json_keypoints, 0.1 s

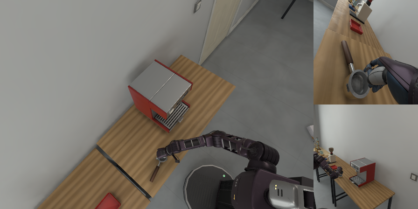R 511 -76 880, -1 0 -100, 87 49 -1, 0, tips 23 66 80, 18 69 105, 5 26 76, -7 22 75, -16 29 83. Base. Camera 418 90 2134, 19 -39 -90, -94 -33 -6
{"arm": {"points": [512.4, -75.9, 1000.4, 502.7, -80.9, 880.4, 520.0, -71.0, 880.3], "thumb": [22.9, 66.1, 80.1], "index": [17.6, 69.0, 105.1], "middle": [4.6, 25.6, 75.7], "ring": [-7.2, 22.4, 75.4], "little": [-16.2, 29.1, 82.8]}, "base": [0.0, 0.0, 0.000]}

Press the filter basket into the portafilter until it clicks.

{"arm": {"points": [499.9, -86.4, 995.7, 491.1, -91.7, 875.8, 508.4, -81.8, 875.7], "thumb": [23.6, 70.3, 73.9], "index": [17.4, 65.1, 105.0], "middle": [4.6, 25.3, 67.8], "ring": [-7.2, 21.6, 68.0], "little": [-14.4, 26.6, 78.2]}, "base": [0.1, 0.0, 0.000]}
